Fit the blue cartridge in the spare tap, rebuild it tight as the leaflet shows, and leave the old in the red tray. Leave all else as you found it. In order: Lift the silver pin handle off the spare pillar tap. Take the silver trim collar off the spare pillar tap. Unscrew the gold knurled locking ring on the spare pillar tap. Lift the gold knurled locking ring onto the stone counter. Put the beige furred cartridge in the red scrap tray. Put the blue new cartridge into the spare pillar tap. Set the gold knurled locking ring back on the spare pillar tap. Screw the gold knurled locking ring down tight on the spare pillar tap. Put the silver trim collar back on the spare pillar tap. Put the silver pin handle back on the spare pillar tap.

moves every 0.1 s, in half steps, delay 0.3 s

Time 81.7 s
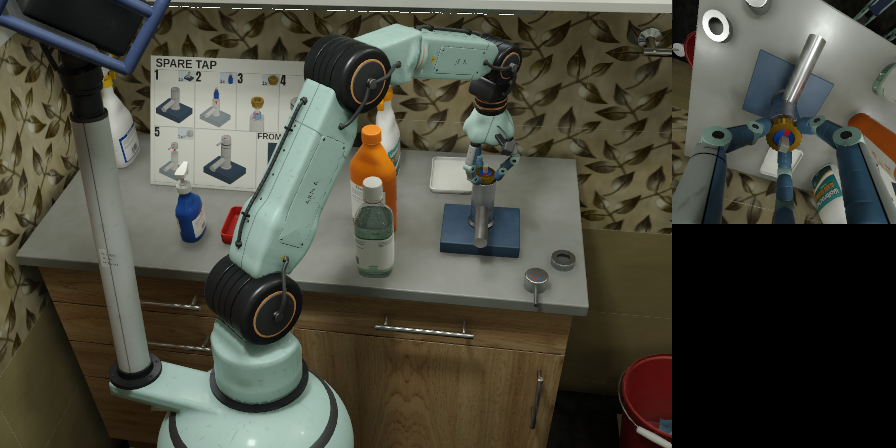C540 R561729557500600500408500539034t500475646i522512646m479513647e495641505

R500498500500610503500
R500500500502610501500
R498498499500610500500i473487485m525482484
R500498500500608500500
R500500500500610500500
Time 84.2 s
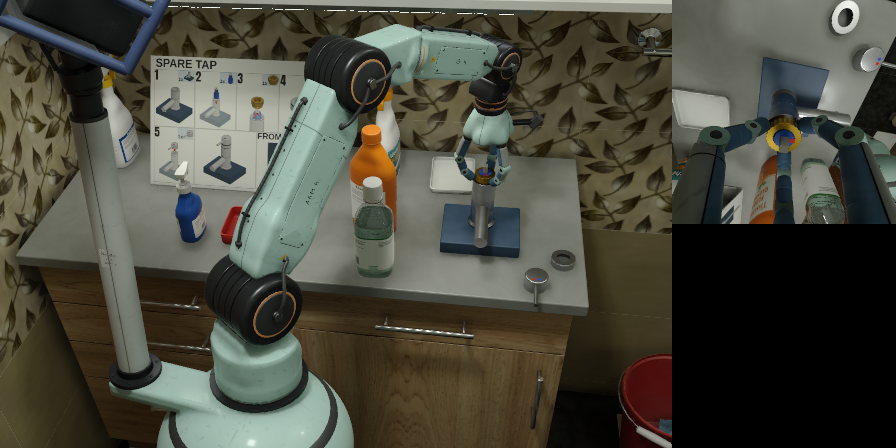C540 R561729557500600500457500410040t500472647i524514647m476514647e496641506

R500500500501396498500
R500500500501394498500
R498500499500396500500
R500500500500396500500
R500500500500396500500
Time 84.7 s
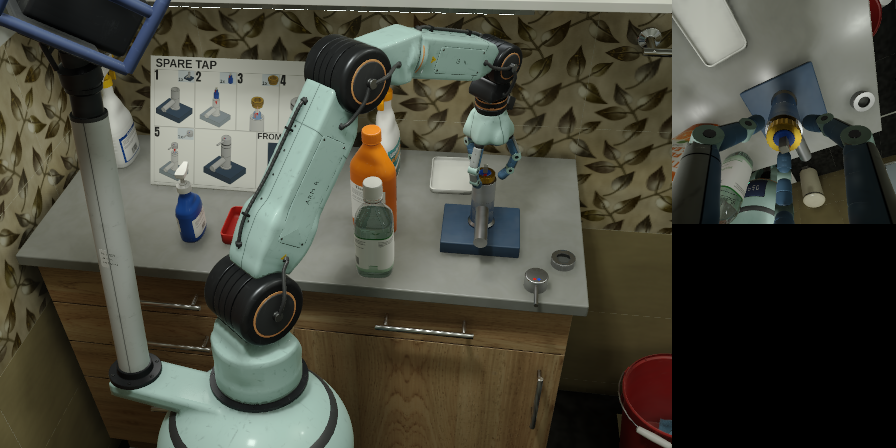C540 R561729558500600500553500415050t500467647i528516647m472517647e496641506

R500500500500394500500
R500500500500394500500
R500500500500396500500
R500500500500396500500
R500500500500396500500
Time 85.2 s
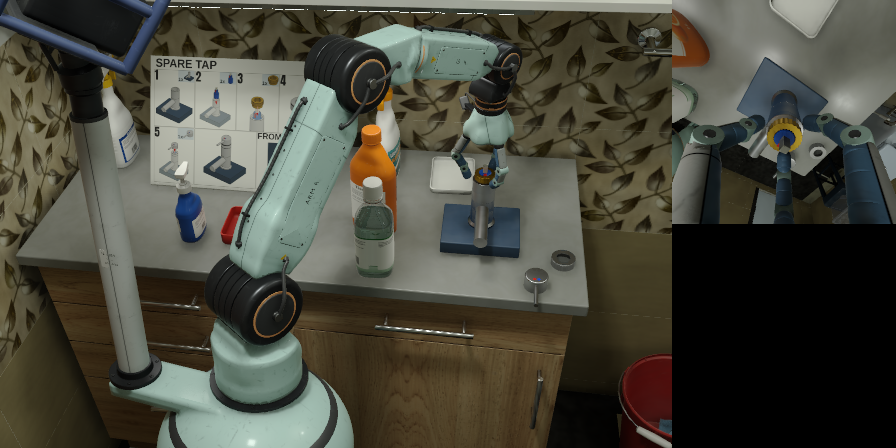C540 R561729557500600500600500499050t500467647i528516647m472516647e496641506

R500500500501394498500
R500500500501394498500
R500500500498394499500
R500500500498396499500
R500500500500396500500
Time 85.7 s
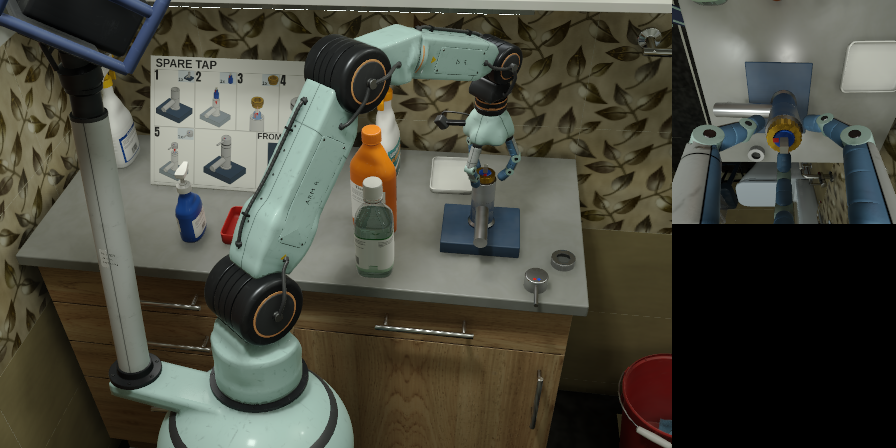C540 R561729557500600500555500583050t500467647i528516647m472516647e496641505

R500500500500396500500
R500500500500396500500
R500500500500396500500
R500500500501398498500t500507500i494497500m506496500
R500500500501422498500t500513500i489494500m512493500
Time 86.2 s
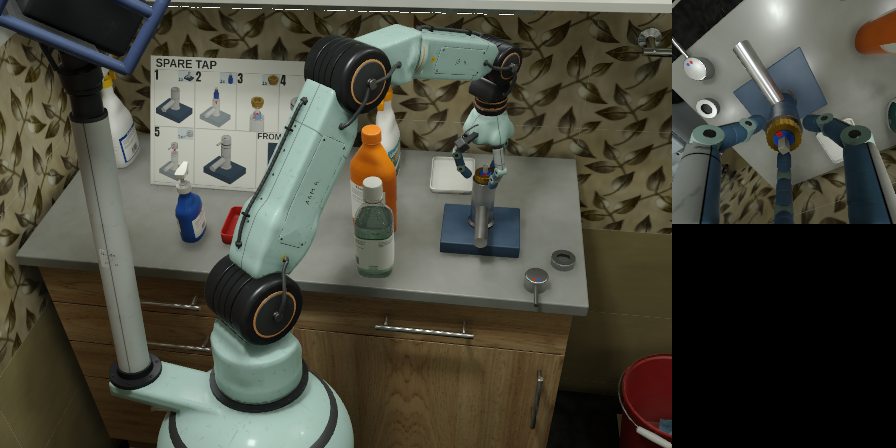C540 R561729557500600500460500592050t500467647i528516647m472516647e496641506

R500500500498456499500t500513500i489494500
R500500500500522500500t500507499i492495499m506497499
R500500500500580500500t500508495i490493494m513493493
R500502500500606500500t500516491i480489488m522486487
R500502500500610500500t500522488i472485482m528482481
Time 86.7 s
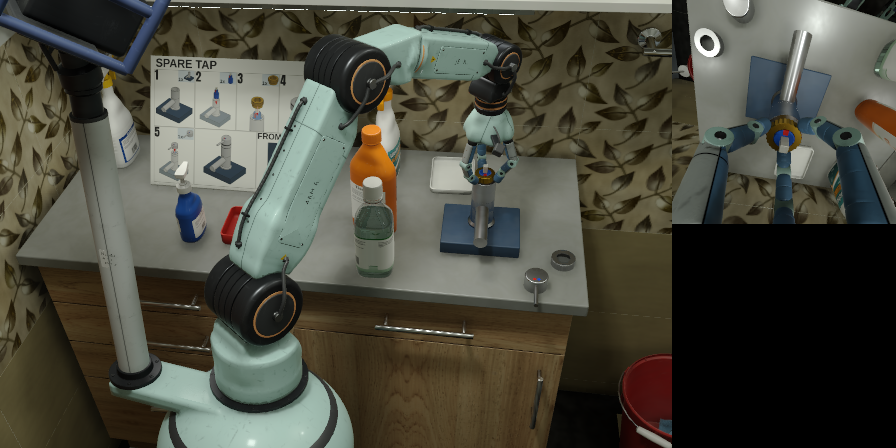C540 R561729557500600500412500548036t500475648i522513648m477513649e495641506

R498498499502610501500i472486484m526483483
R500498500500610503500i473487484
R500498500499610502500t500521490m525482483
R500498500500610500500t500518492i475489487m522483486
R498498499500608500500t500520491i473488485m524482485
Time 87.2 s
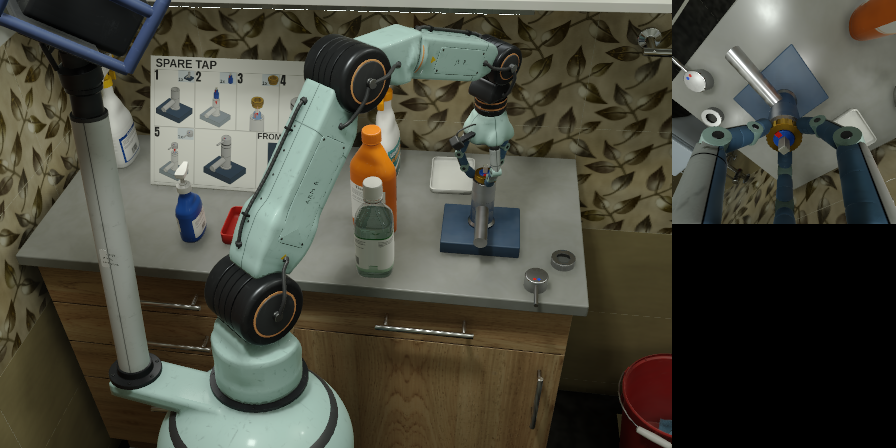C540 R561729557500600500492500600033t500476646i522512647m479514647e495641505

R500498500500610500500t500515494i480492490m518486490
R500498500500610500500t500517493i477490489m521484488
R500498500502610501500t500519491i475489486m523483486
R500498500502610501500t500521489i473487484m526482483
R500498500500612500500t500521490
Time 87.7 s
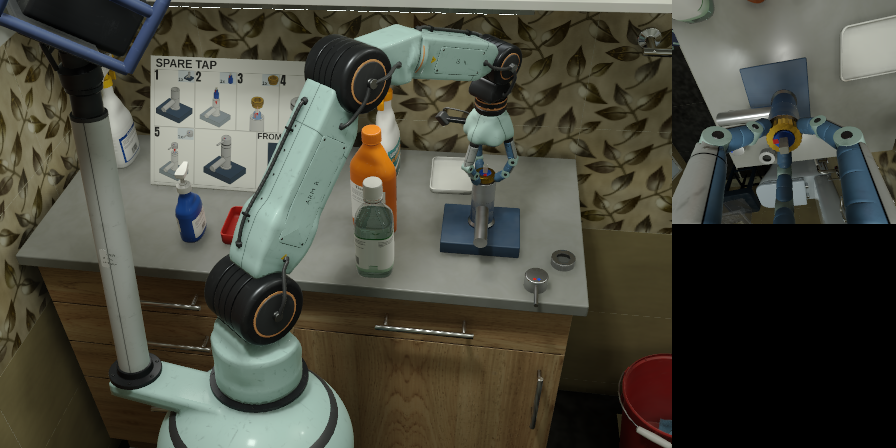C540 R561729557500600500582500557034t500475646i522512647m479513647e496641506

R500498500500612500500m525482484
R500496500502610501500t500519492i475489487m523483486
R500498500502610501500t500518492i477491488m521484487
R500498500500610500500t500515494i480493491m518486490
R500498500500610500500m517485490
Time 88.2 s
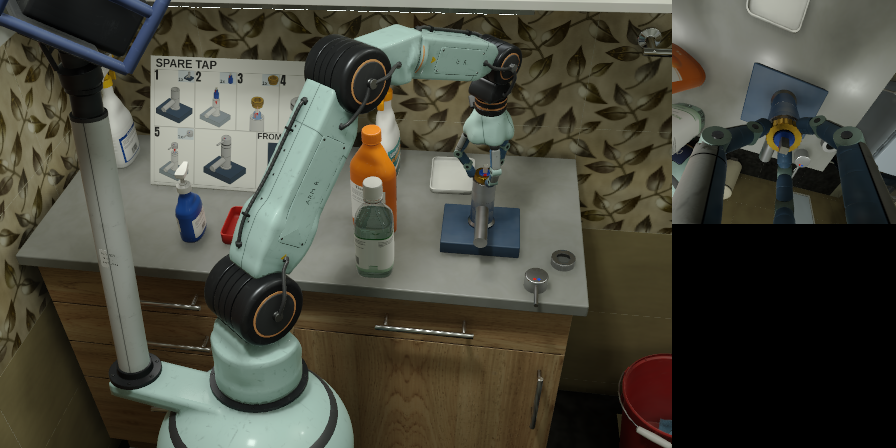C540 R561729557500600500590500457034t500475646i522512646m479513647e496641506

R500496500500604500500
R500498500500566500500t500518492i476492488m519483488
Rt500520491i473492486m521480486
Rt500522490i469493484m522477484
Rm521476484
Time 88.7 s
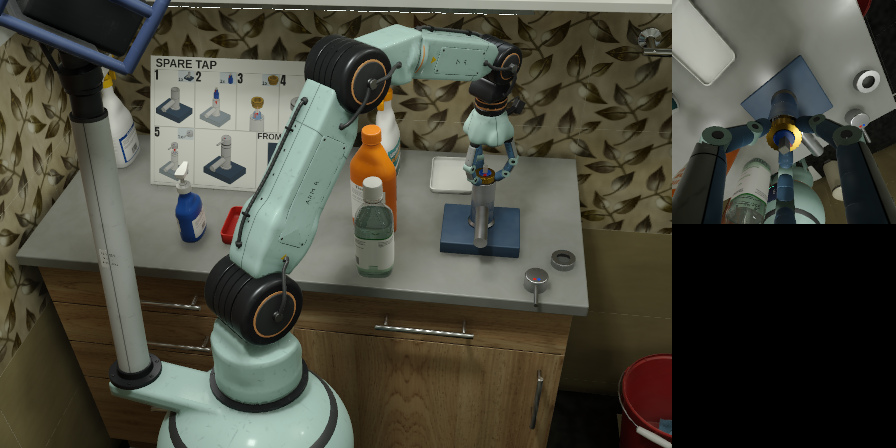C540 R561729557500600500516500401034t500475646i523510647m480515647e496641506

R501496498500506500500t500521490i469494484m521475484
R501496498500528500500
R500498500500546500500
R500498500501536498500i468496484m519472483
Ri466498484m519471483
Ri466499484m518470483
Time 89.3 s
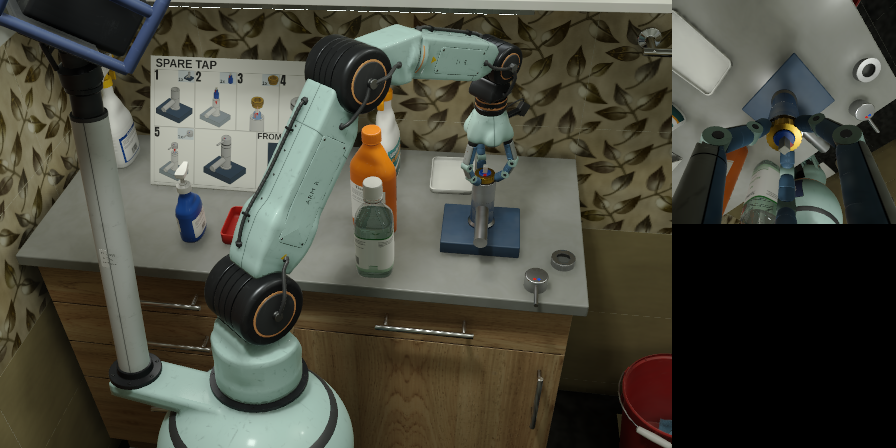C540 R561729558500600500504500400034t500475646i524509646m482517647e496641506

Rt501521490i465500484m518469483
Rt501516493i472497488m517477487
Rt500506498i491499497m506493497
Rt500499500i501500500m499501500
R501498498t500497500i503502500m497502500
Rt500495500i504503500m495502500
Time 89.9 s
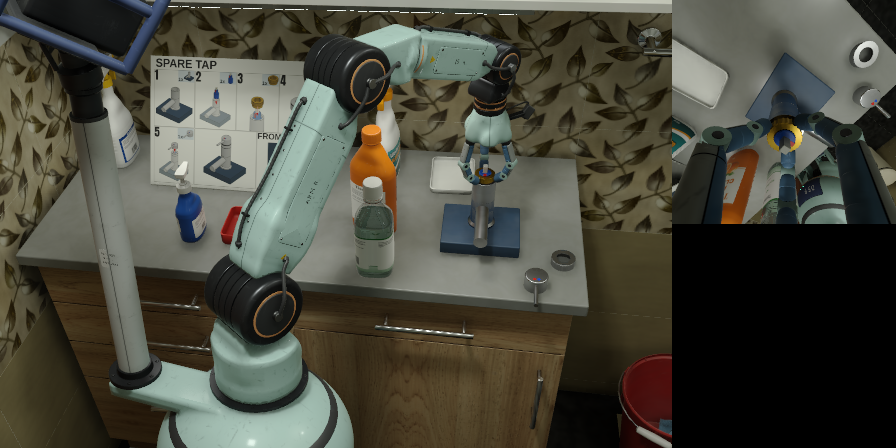C540 R561729558501600500491500400034t500475646i525507647m482517646e495641506

Rt500492500i505507500m490501500
Ri503507500m491499500
Rt500497500i501506500m494498500
hold
Rm499499500
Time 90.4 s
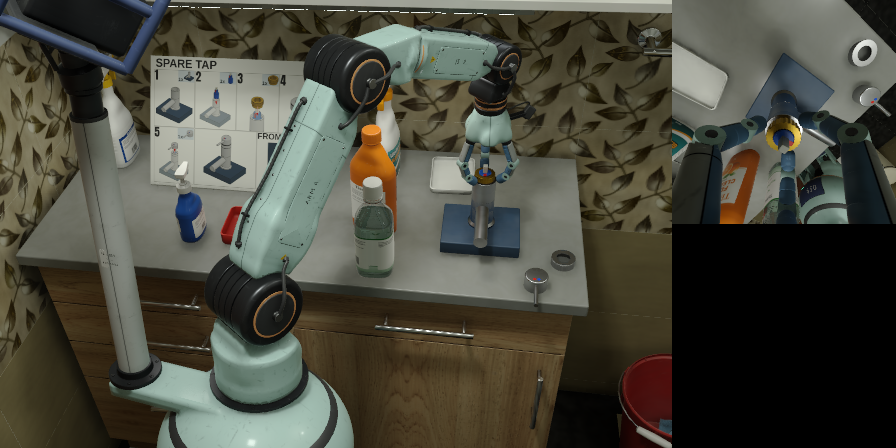C540 R561729557501600500489500401048t500467647i530512647m475520647e495641505

R500496500
R500484500
R500472500
R500464500i499501500
R500464500
R504476498499498502500
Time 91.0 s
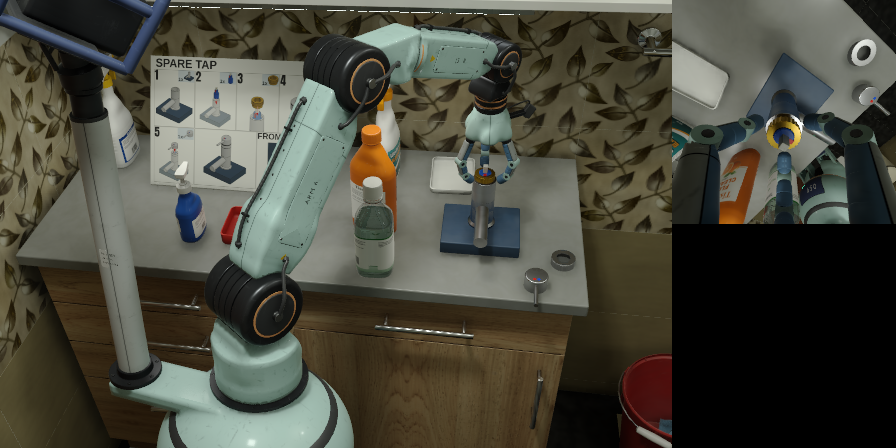C540 R561727557500600500489500401052t500466647i530516647m471517647e495640505

R509490495499494502500t500497500i503502500m497501500
R523506487500486500500
R537520479500474500500t500497500
R556536468500456500500
R571550459501442498500
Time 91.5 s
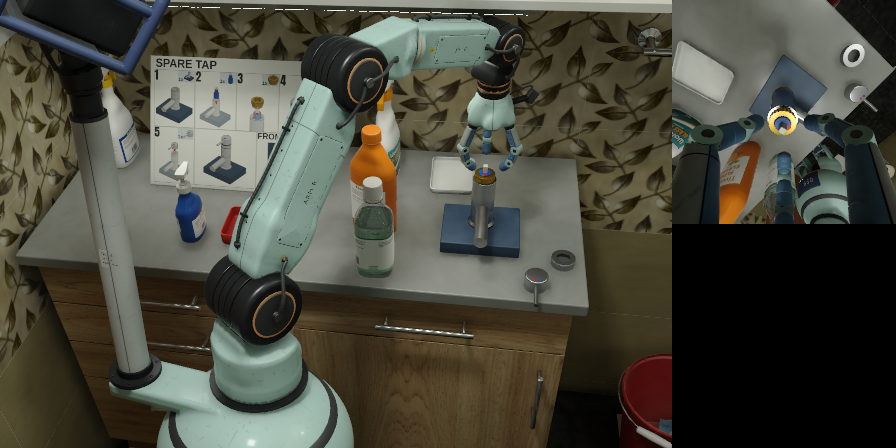C540 R562720557500600500491500400053t500465647i530517647m470518647e495640504

R574566452500434500500
R571572449500432500500
R567574451501432498500
R566576450501430498500
R563576450500430497500
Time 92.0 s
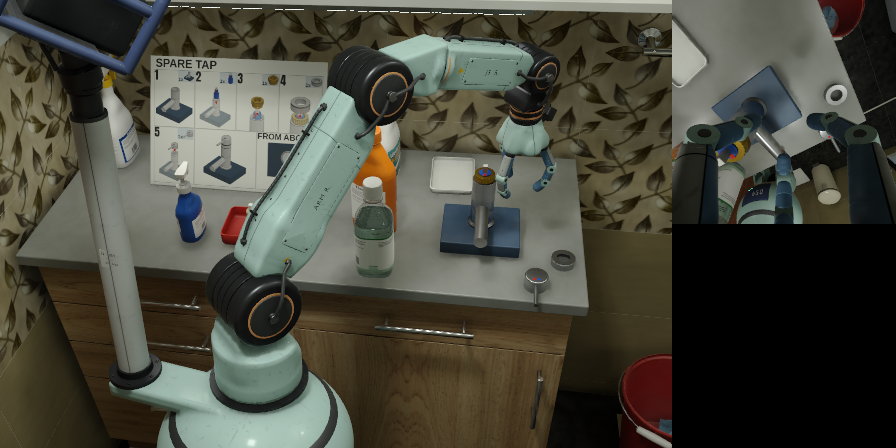C540 R577731547499600500535500406059t500462647i532519647m468518647e506646504

R557576454500436497500
R542564467500454497500
R526548480500470500500
R512524492500486500500
R502508497
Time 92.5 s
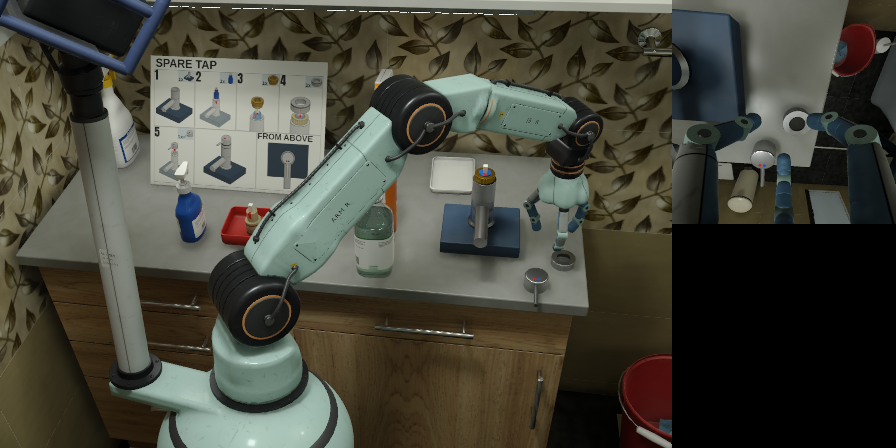C540 R595752534499600500584501446059t500462647i532519647m468518647e520659502

hold
hold
R500520500
R500536500t500506500i495497500m505497500
R500530500500498500500t500512500i489494500m511494500
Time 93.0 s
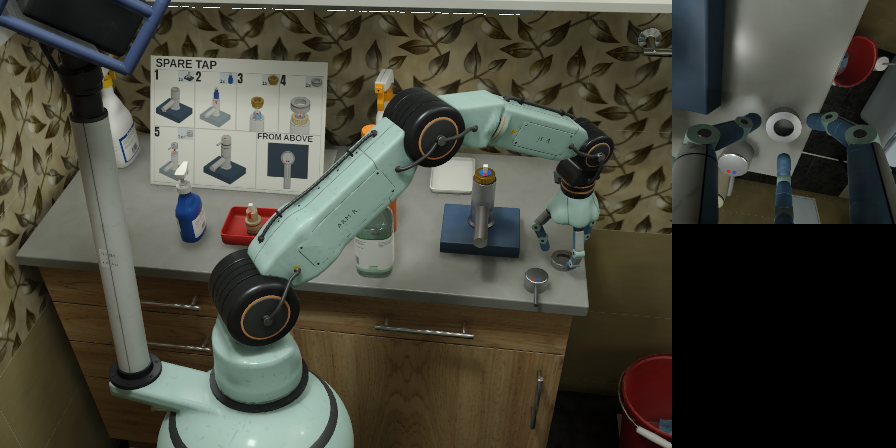C540 R598759531499600500591501458059t500462647i532519647m468518647e524663501

Rt500512500i489494500m511494500
Rt500511500i490494500m510494500
Rt500511495i486491493m514492493
Rt500522488i472483482m528484482
Rt500530483i463478473m537479473
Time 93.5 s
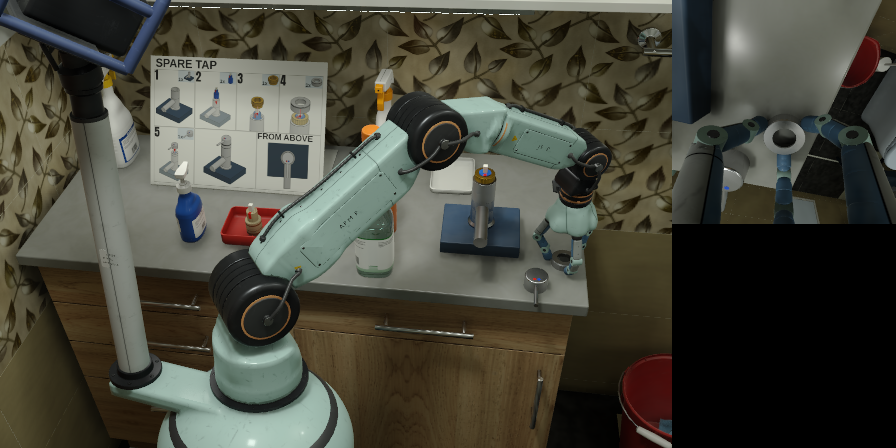C540 R598764531499600500591501458043t500471647i526515647m474515647e525665502

R500498500t500530484i463479474
R499484502
R496464502
R484442510501500498500
R469424519
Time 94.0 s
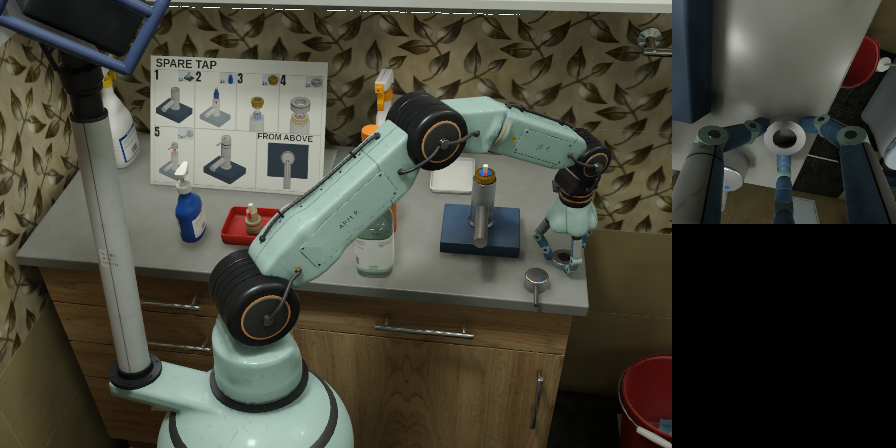C540 R598764531500600500591500458040t500473646i525514646m476514646e525665502

R454416525503500500500
R448416530503498500500
R443420533503498500500
R440420537504498501500
R439424538504498501500
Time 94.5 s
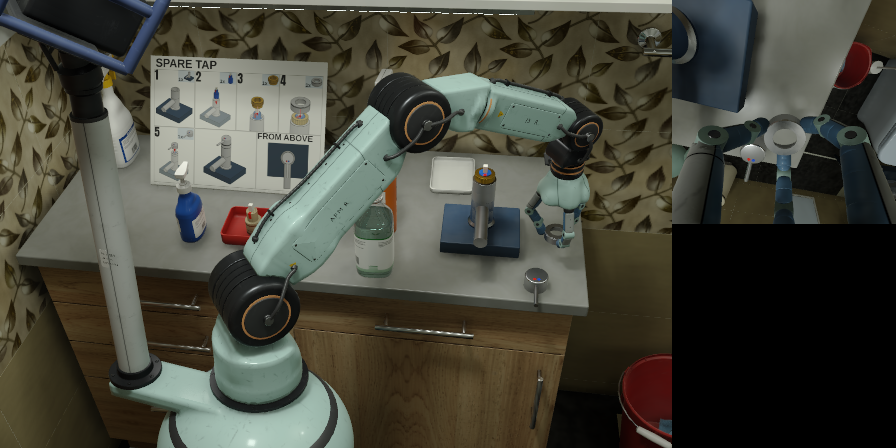C540 R592747535501600502591500458040t500473646i525515646m476514646e517655501

R438428540504500501500
R435438543504500501500
R439452544504498501500
R446472542504500501500
R456490536504500501500
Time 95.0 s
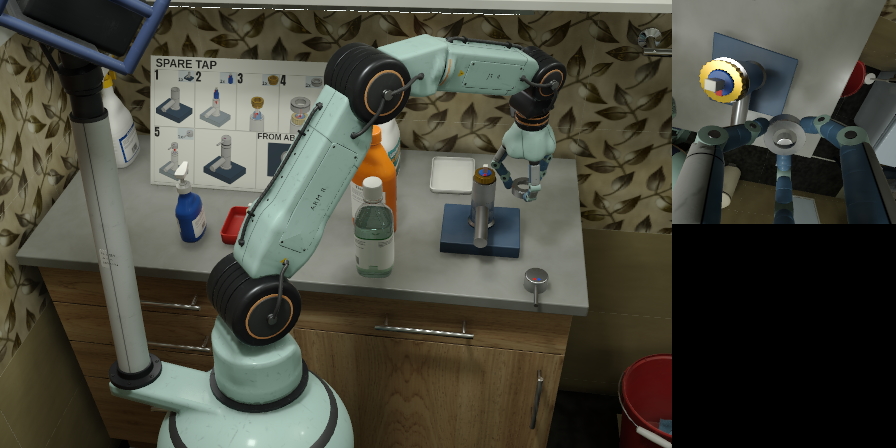C540 R575726545502600505592501460039t500473646i525515646m476514646e501641500

R468498528504500501500
R481500518
R488502508
hold
hold
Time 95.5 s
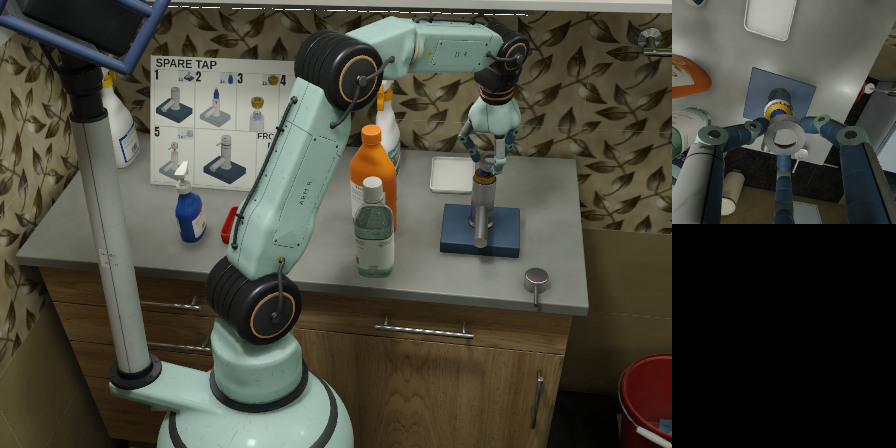C540 R562719556502600509592502460039t500473646i525515646m476514646e492636500

hold
R502508501497500500500
R502516501493500502500
R502522501490500503500
R502524504490500503500
R500524503
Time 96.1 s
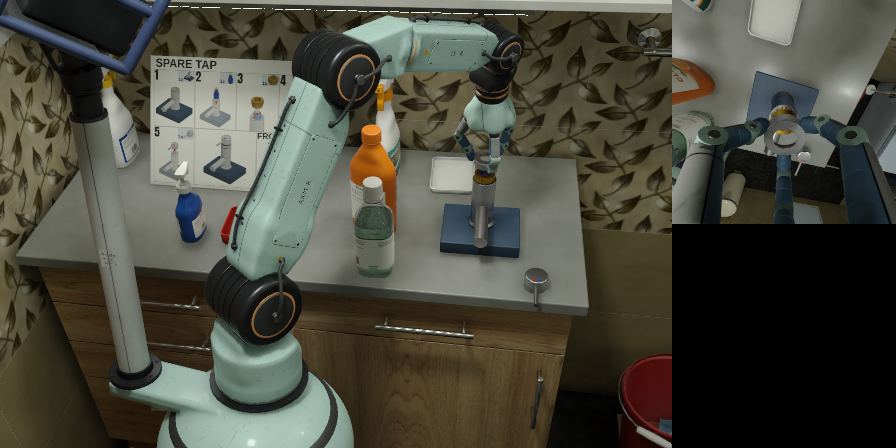C540 R560720557502600509592502460039t500473646i525515646m476514646e492636501

R500520500
R498510499
hold
R500504500
hold
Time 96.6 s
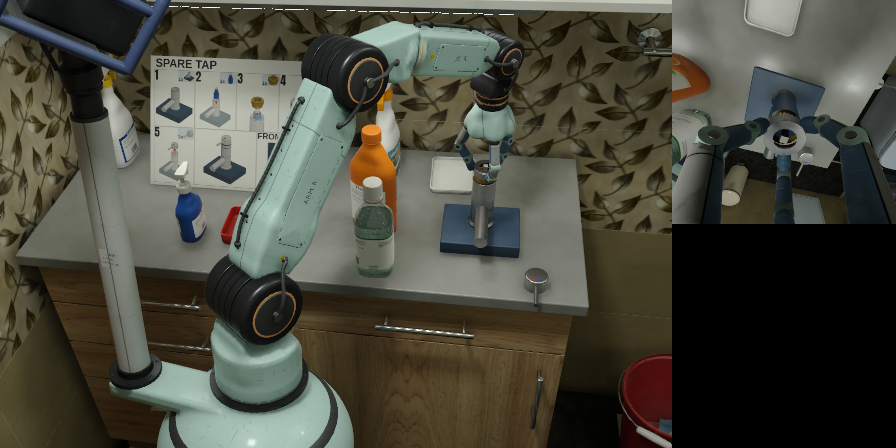C540 R561726557500600503592501460039t500473646i525515646m476514646e495639504

hold
R499498502
R499494502
R499500502i463478473m536480475
R500506500
R500506500
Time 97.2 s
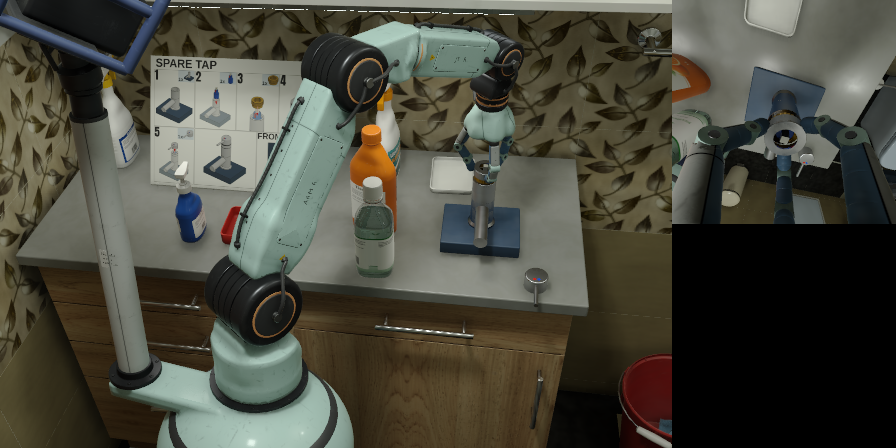C540 R561726557500600503592502460039t500473645i525515646m476514646e495639504

hold
hold
R500508500
R500516500
R500522500
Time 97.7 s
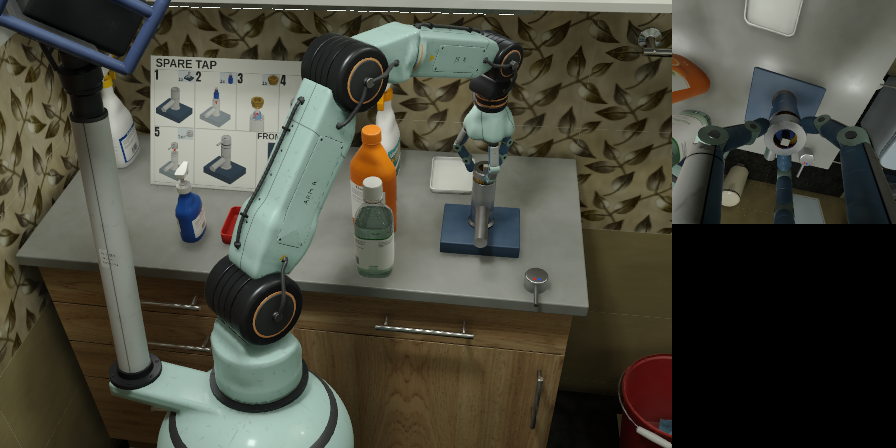C540 R560726557500600503592501460039t500473645i525515646m476514646e495639504

R500522500
R500522500
R502524501t500528486i463479474m535481477
Rt500529485i463479475m535479476
R500518500
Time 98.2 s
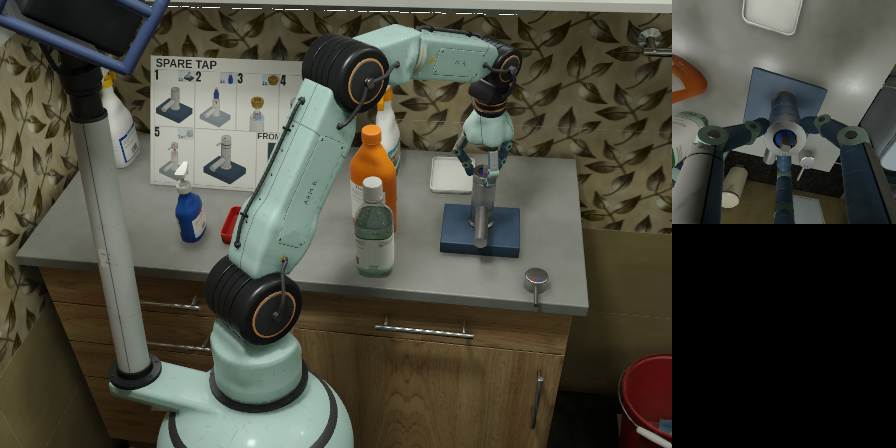C540 R560729557500600503592501460039t500473645i525515646m477514645e495640505

R500512500
R502502501
R502496501
R500492500
R500492500
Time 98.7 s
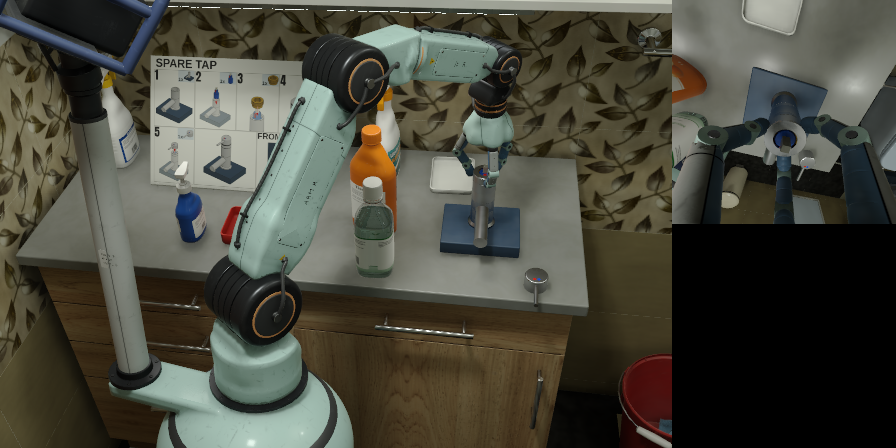C540 R560729557500600503592501460039t500473645i525515646m476514645e495640505

R500492500
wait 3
Rt500516494i480488491m520489491
Rt500501500i499500500m501500500
Rt500498500i502501500m498501500
Rt500496499i503502499m497501499
Rt500493499i506503499m494503499
Rt500492500i506503500m493504500
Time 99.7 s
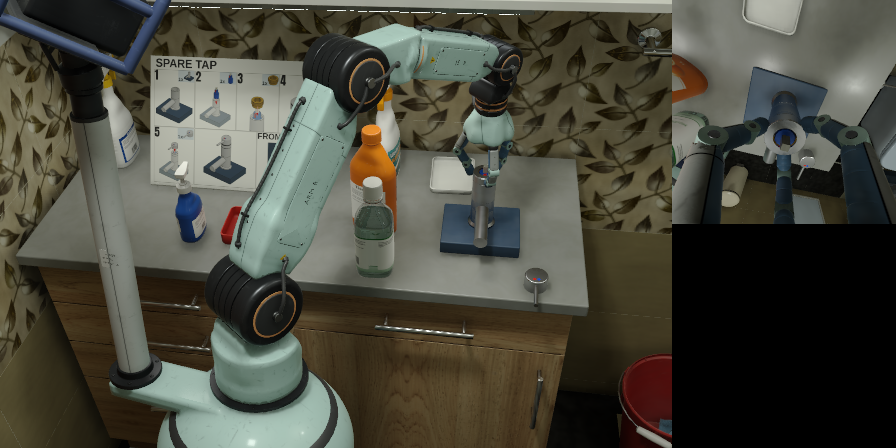C540 R560728557500600503592501460041t500472646i526515647m475514646e495640505

R500502500t500495501i504502501m495503501
hold
hold
hold
R500492500
